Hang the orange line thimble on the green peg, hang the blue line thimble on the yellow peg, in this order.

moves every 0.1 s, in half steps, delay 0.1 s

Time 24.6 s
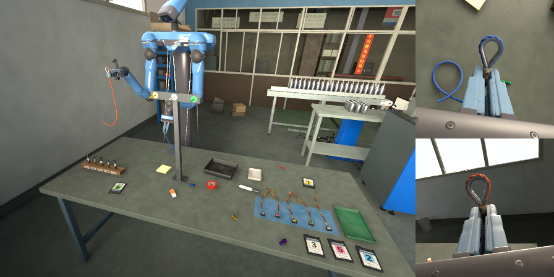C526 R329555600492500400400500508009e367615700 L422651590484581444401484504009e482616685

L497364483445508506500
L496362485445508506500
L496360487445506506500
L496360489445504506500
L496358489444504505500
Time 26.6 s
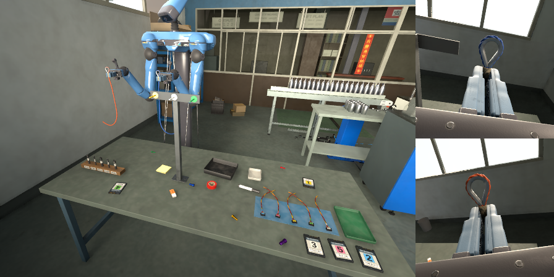C526 R329555600492500400400500508009e367615700 L422555573472500404404500528009e471615671

B497495505
B496492508
B494490510
B492488512
B491486515
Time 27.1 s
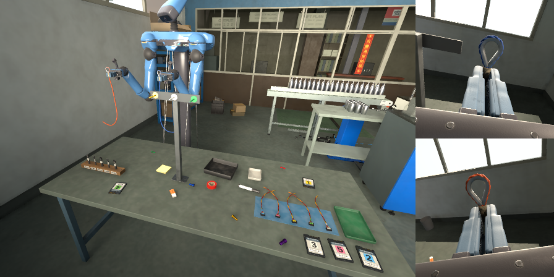C526 R329555600495500400400500505009e364615702 L423555576475500403403499525009e469615676

B490483518
B489481520
B487479522
B486477524
B485475526
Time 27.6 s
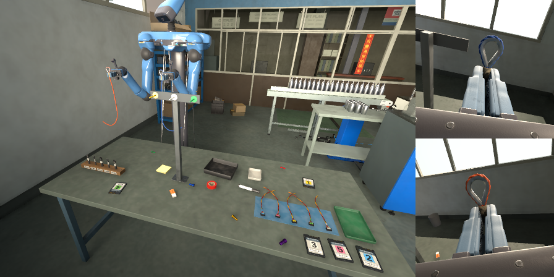C526 R330555601503500400400500497009e356615706 L425555584483500402402499517009e463615688

B484473528
B482470531
B481469533
B481467534
B480466535
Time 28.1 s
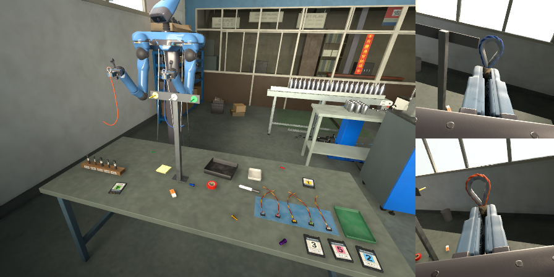C526 R331555603514500401401500486009e344615710 L427555597494500400400499506009e452615706

B479464537
B478463539
B477461541
B477460541
B476458542
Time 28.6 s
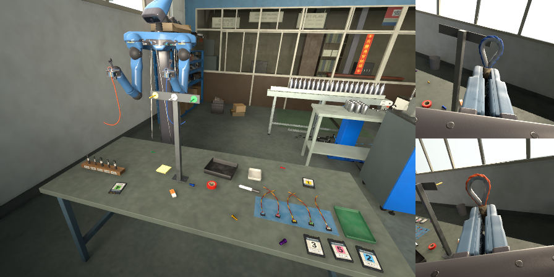C526 R332555606529500404404500471009e329615713 L428555614509500400400499491009e436615726

B475457544
B475457545
B475456545
B474455546
B474455547
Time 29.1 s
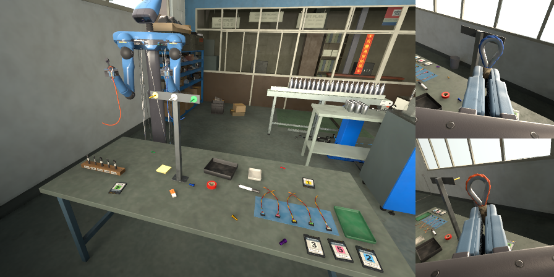C526 R332555609545500411411500455009e310615714 L425555634526500403403499474009e414615745

B474455547
B474454547
B473454548
B474454548
B474454547
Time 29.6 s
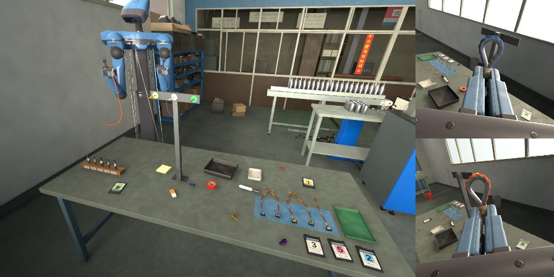C526 R331555612561500420420500439009e291615712 L419555654543500410410500457009e387615761

B474454547
B474455547
B474455546
B474456545
B475457545
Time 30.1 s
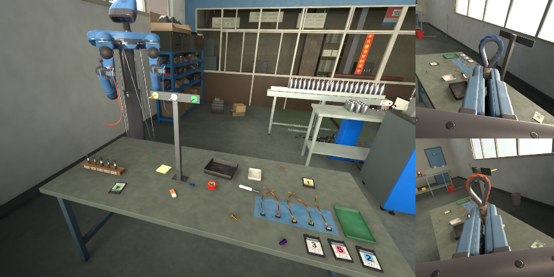C526 R330555615574500433433500426009e273615706 L409555672559500419419499441009e359615772

B475457545
B476458543
B477460542
B477461540
B477462539
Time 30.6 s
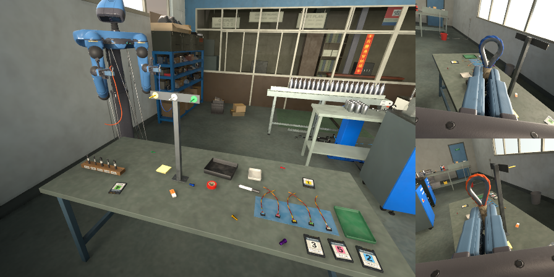C526 R329555618584500446446500416009e258615698 L397555687572500430430500428009e332615777

B479464538
B480466536
B480467535
B481468533
B483470531
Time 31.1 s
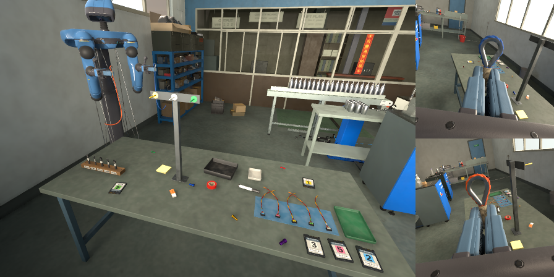C526 R328555620591500458458500409009e246615690 L385555698581500441441500419009e308615778

B484472529
B484474527
B485476524
B487479522
B489481520
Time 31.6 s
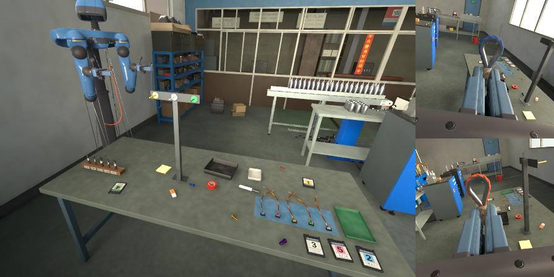C526 R326555621595500468468500405009e238615682 L375555704586500450450500414009e291615776

B490483518
B491485516
B492487514
B493490511
B495492508
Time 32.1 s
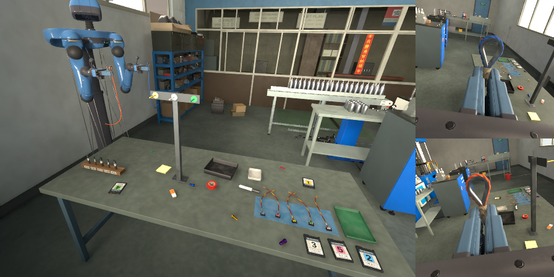C526 R326555622597500474474500403009e234615678 L370555708589500455455500411009e282615774

B496494506
hold
B499499501
B500499501
B500497502
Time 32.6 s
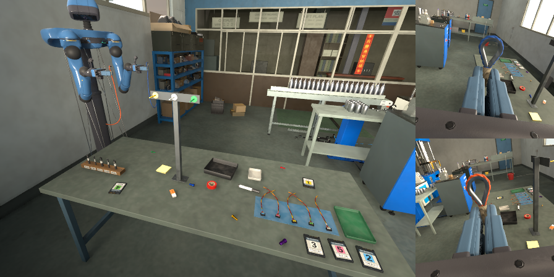C526 R325555622597500476476500403009e233615676 L368555709590500457457500410009e279615774

B499494502
B498492503
B498490503
B498488504
B498486505
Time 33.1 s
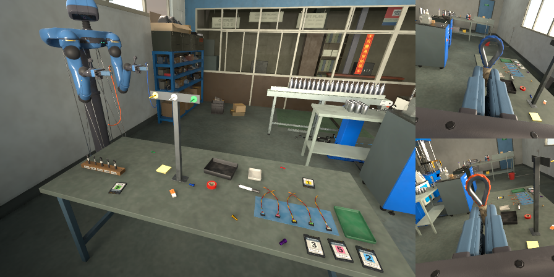C526 R324555620597500477477500403009e231615673 L366555707591500458458499409009e276615771

B498485506
B497483507
B496481508
B496478509
B496476509
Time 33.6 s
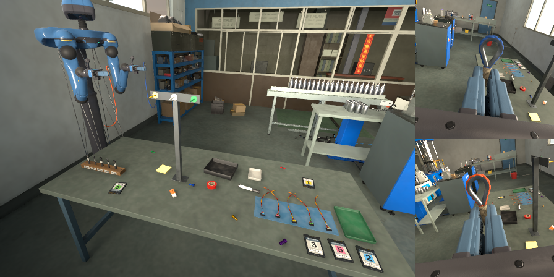C526 R323555615598500479479500402009e227615664 L362555703592500460460499408009e270615764

B496475510
B495473511
B495471512
L500500500 B495469512
B495468512
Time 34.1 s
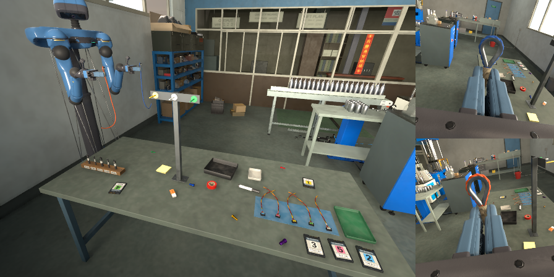C526 R319555606599500483483500401009e222615651 L355555696593500464464499407009e260615752

B494466513
B494464514
B494462515
B493461516
B493460516
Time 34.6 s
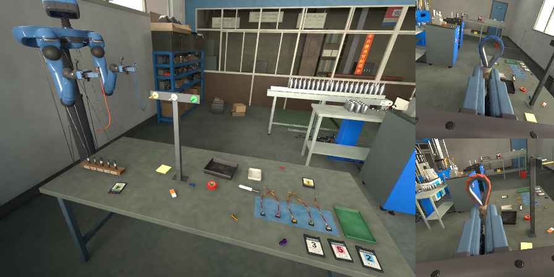C526 R315555595599500489489500401009e216615634 L346555686595500469469499405009e248615737

B493459516
B493457517
B493456518
B493454518
B492453518
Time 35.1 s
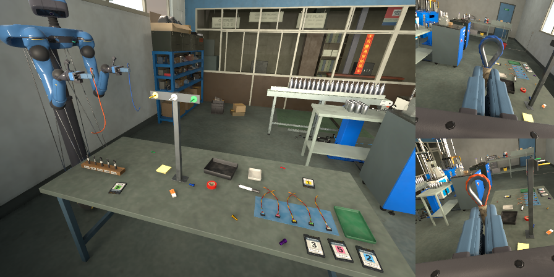C526 R311555581600500495495500400009e209615613 L336555674597500475475499403009e235615718

B492452519
B492451519
B492450520
B491449520
B491448520
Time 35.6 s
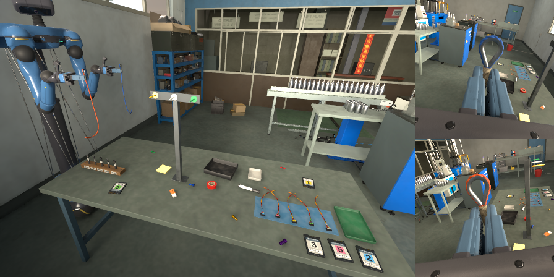C526 R308555564600500503503500400009e204615589 L325555659598500483483500402009e221615695

B492447521
B492447521
B491446521
B491445521
B491445522
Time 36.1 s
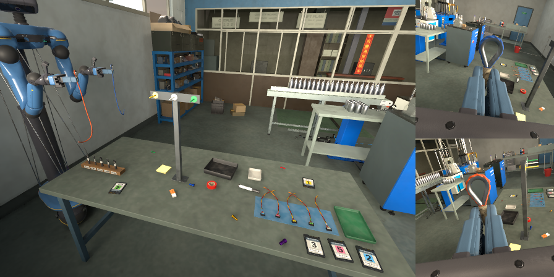C526 R306555546599500511511500401009e200615562 L316555642600500491491500400009e209615670

B491445522
B491444522
B491444522
B491444522
B491444522
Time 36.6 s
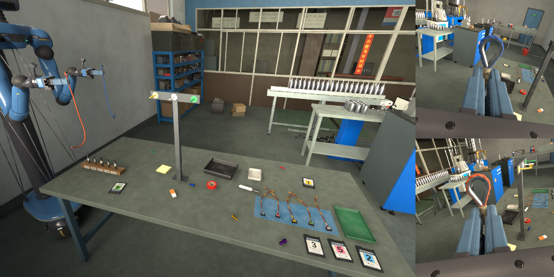C526 R305555527598500519519500402009e198615534 L307555624600500499499500400009e198615642

B491443522
B491444522
B491444522
B491444522
B491444522
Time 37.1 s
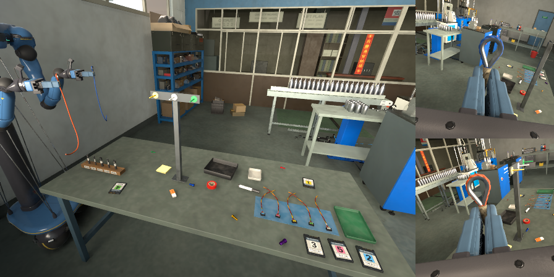C526 R306555508596500528528500404009e199615506 L299555604600500508508500400009e189615613

B491445522
B491445522
B491445521
B492446521
B492447521
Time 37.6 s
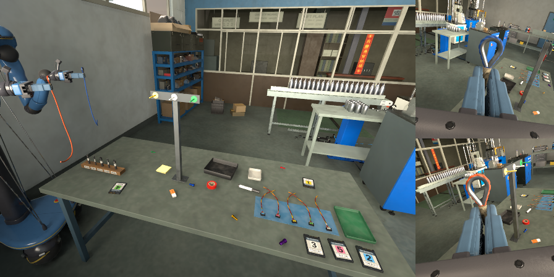C526 R309555489593500535535500407009e202615478 L294555585599500516516500401009e184615584

B491448521
B491449520
B492449520
B492450520
B492451519
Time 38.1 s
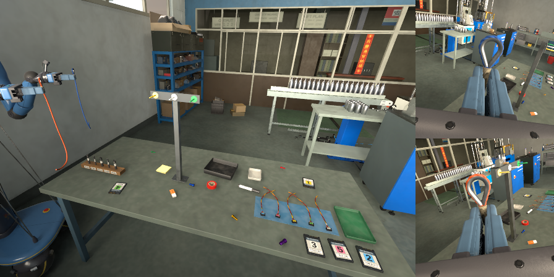C526 R313555472590500543543500410009e207615453 L290555566597500524524499403009e180615557

B492452519
B492453518
B493455518
B493456518
B493457517
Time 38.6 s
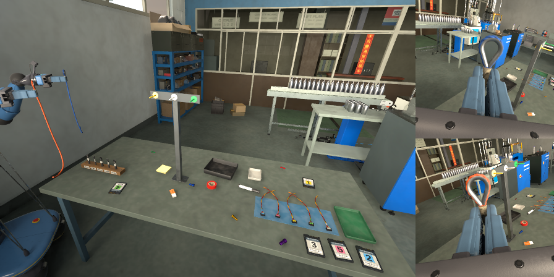C526 R317555457587500549549500413009e214615430 L288555549595500531531500405009e179615533

B493459516
B493460516
B493462515
B494463514
B494465514
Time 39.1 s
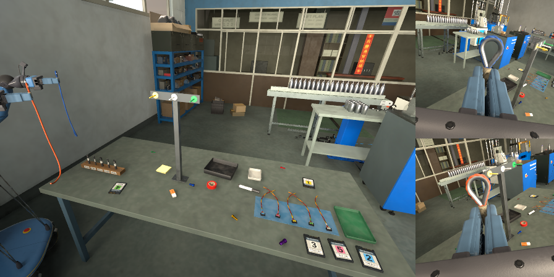C526 R322555444584500554554500416009e220615412 L287555534593500537537500407009e180615512

B494466513
B495468512
B495470512
B495471512
B495473511
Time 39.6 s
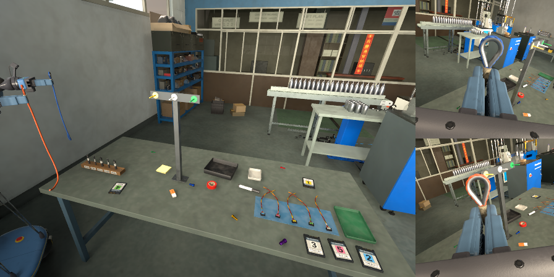C526 R327555434581500559559501419009e226615397 L288555522591500541541500409009e181615495

B496475510
B496477509
B497479508
B497481507
B497483507
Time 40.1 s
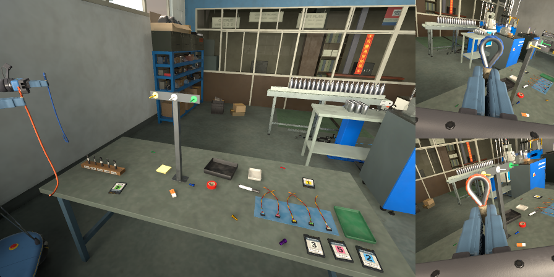C526 R330555427579500561561500421009e231615387 L288555513590500544544500410009e182615483

B497485506
B498487505
B498489504
B498491504
B498493503
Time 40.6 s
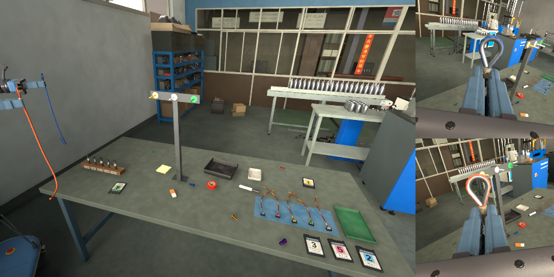C526 R332555422578500563563500422009e234615381 L288555508589500546546500411009e183615476

B499495502
hold
B500498501
B502495502
B504490505
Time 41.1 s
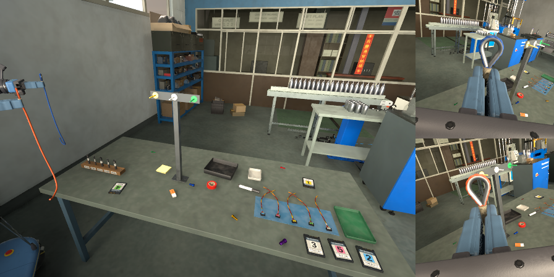C526 R333555422577500564564500423009e235615379 L288555507588500547547499412009e184615474

B506485508
B508478510
B511472513
B513467517
B515462519
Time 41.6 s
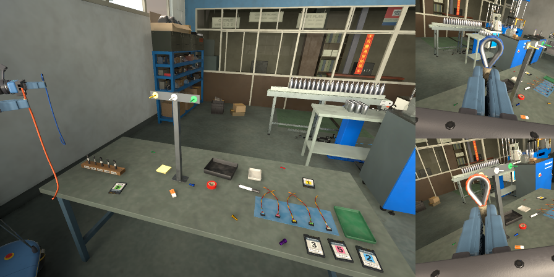C526 R342555420575500567567500425009e247615373 L294555504587500550550499413009e192615466

B517457521
B519452524
B520448526
B521445528
B523442529
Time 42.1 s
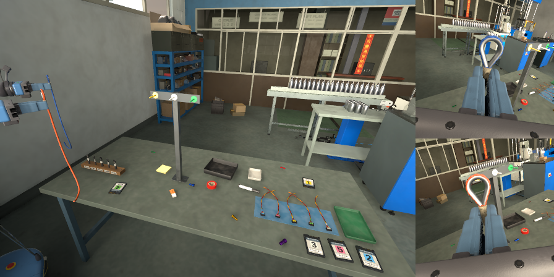C526 R362555417568500573573500432009e274615361 L307555497582500558558499418009e210615448

B525439530
B526437532
B526436533
B527434533
B527433533
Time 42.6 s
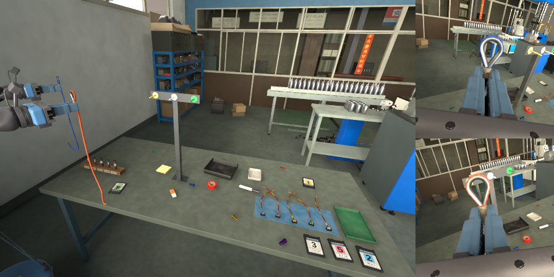C526 R391555417559500581581500441009e310615350 L326555489574500567567500426009e236615429

B527434533
B526435533
B526436532
B525437531
B524440530
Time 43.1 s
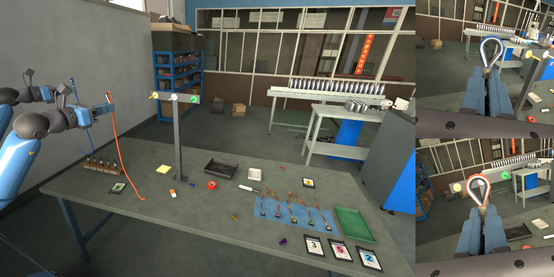C526 R420555419548500588588501452009e348615344 L347555482565500576576500435009e264615412

B523443529
B522446527
B520449526
B518453524
B516458521
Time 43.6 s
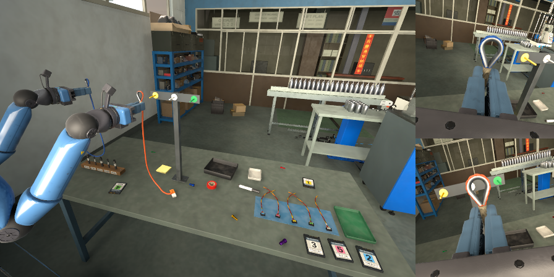C526 R444555425539500592592501461009e379615342 L365555480556500583583500444009e289615401

B514463518
B512468516
B510474513
B508480510
B506486507
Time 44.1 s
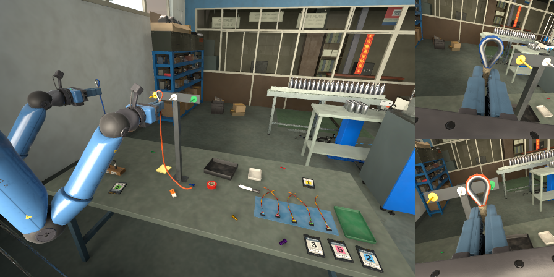C526 R458555429533500594594501467009e396615342 L376555479551500586586500449009e303615396

L495500502500500500500 B503491504
hold
L494498499
hold
hold
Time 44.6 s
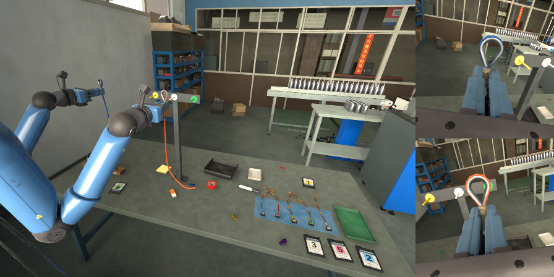C526 R460555430532500595595500468009e399615342 L377555479550500586586500450009e305615396

hold
hold
hold
hold
hold
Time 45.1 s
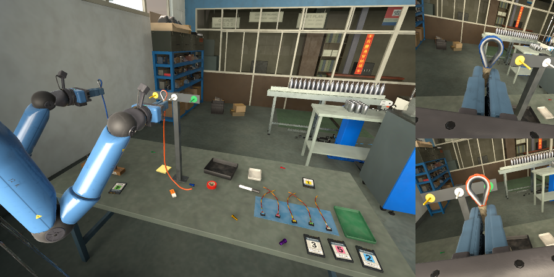C526 R460555430532500595595501468009e399615342 L377555479550500586586500450009e305615396

hold
hold
hold
hold
hold
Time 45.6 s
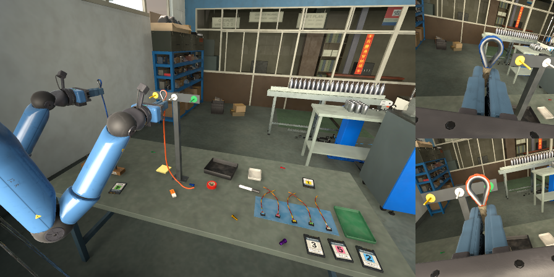C526 R460555430532500595595500468009e399615342 L377555479550500586586500450009e305615396

hold
hold
hold
R506508519
R516520539
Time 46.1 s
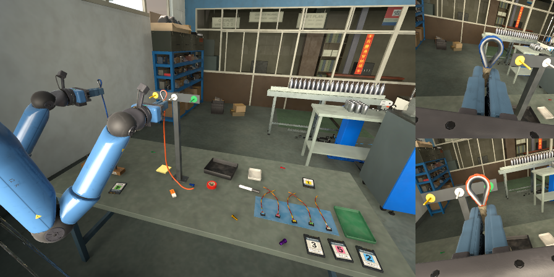C526 R461556431532500595595500468009e399614343 L377555479550500586586500450009e305615396

R524528559500498500500
R530536573
R534542584500498500500
R535544590500496500500
R537544590
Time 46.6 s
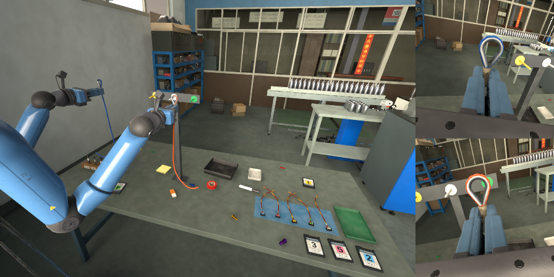C526 R469566452529500596596500471009e405612351 L377555479550500587587500450009e305615396

R535544590500498500500
R534540589500498500500
R533534586498498499500
R527522576
R520510562
